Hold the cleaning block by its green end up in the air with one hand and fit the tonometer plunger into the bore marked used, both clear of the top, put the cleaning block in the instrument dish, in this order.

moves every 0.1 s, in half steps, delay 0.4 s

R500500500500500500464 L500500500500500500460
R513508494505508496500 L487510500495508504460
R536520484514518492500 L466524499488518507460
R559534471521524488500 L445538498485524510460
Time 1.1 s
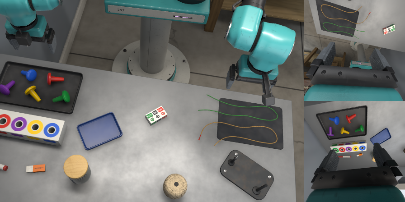C564 R428697388500600500600500490094 L580699360500600500400500510094

R574544462523526487500 L428550499483528511460
R585550456523526487500 L419558498483528511460
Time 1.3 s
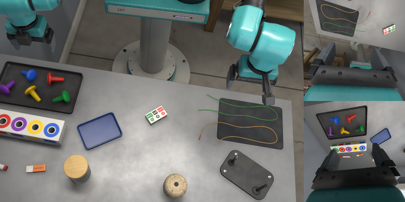C564 R428697388500600500599500489084 L580699360499600500401499511089

R588552456522528485500 L418558499482528509463
R586554457522528485500 L420560499483528511500
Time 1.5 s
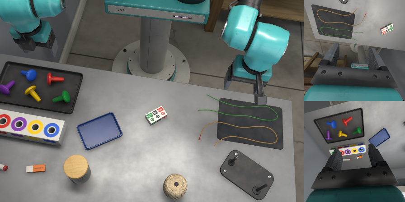C564 R433700385504600506598497481066 L576703359496600495402497519071

R583552457520526487500 L422560501483528511500
R583554457520526487500 L423562500483526511500
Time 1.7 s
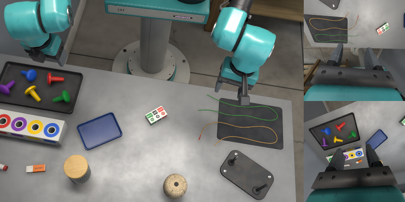C564 R441705381510599514596494471058 L567709359491599489405495529053

R582554458522526485500 L423562500483526511500
R582558458523526487500 L423564500483528511500
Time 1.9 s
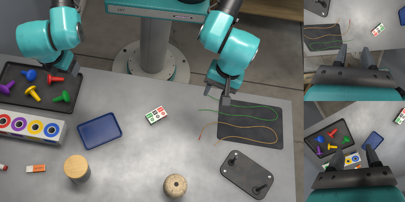C564 R451711376518596521591492460058 L558715359486598484408494539035

R582560458522526485500 L423568500483528511500
R579562458520526487500 L429570500483528511500
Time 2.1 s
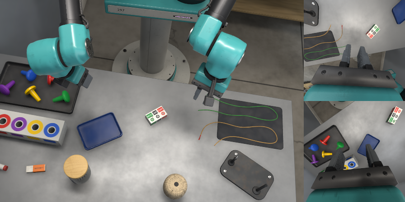C564 R460717371524593526587491451058 L550722359481596480413493549020

R575562459520528487500 L432570501483528511500
R573564463520526487500 L439568500483526511500
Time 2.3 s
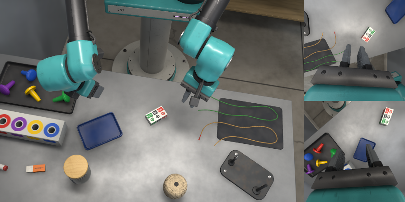C564 R469723366532590531581491442058 L541729359475594476419493558020

R561560467518524488500 L449562500483524511500
R547550476517522489500 L464550500486522508500
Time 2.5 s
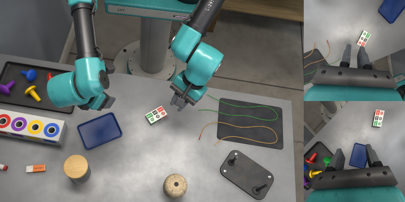C564 R478729362540585535574492433058 L533736359469591473426494567020

R533540481515518490500 L474536500488520507500
R520522489509512493500 L484518500492512506500
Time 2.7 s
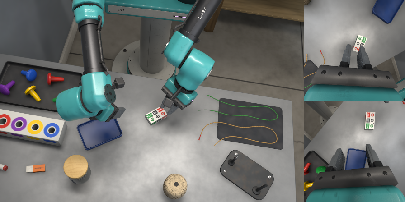C564 R486736357547580537566495425058 L526744359462588471433496574020

hold
R500500500
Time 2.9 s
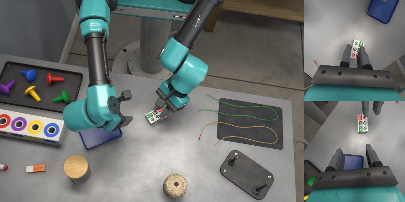C564 R493743354554575538560498420058 L521750359456585470440498580020

hold
hold
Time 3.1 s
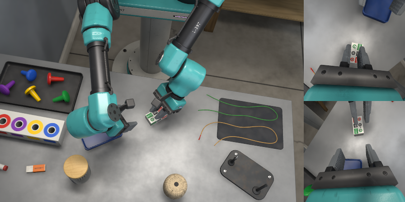C564 R496746352558572538555500416058 L519754359452582469446500584020

R504506499 L497506500
R513514500 L492516496
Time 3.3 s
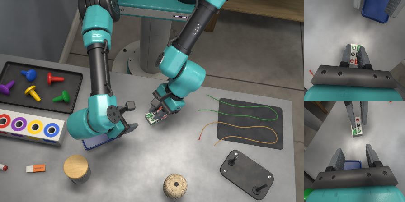C564 R496747352560571538554500416058 L518754359451582469446500584020

R520522502 L488522494
R520522502 L487522493
R520520502 L489516493
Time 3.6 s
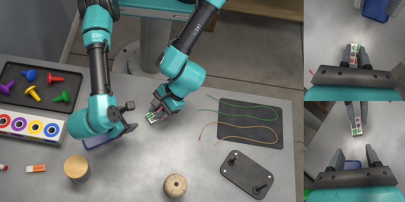C564 R496747352560571538554500416058 L518754359451582469446500584020

R517518502 L492510496
R511512501 L496504498
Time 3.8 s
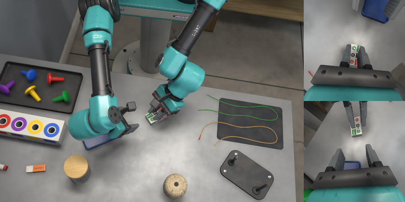C564 R498748352560571538554500416058 L517755359451582469446500584020

R504506499
hold
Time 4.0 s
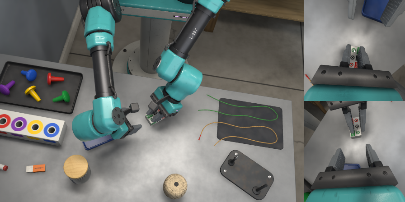C564 R500751352560571538554500416058 L516758358451582469446500584020

L500500500500500500480
hold
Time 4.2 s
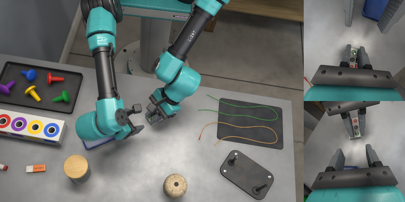C564 R502753353560571538554500416058 L515759358451582469446500584020

hold
hold
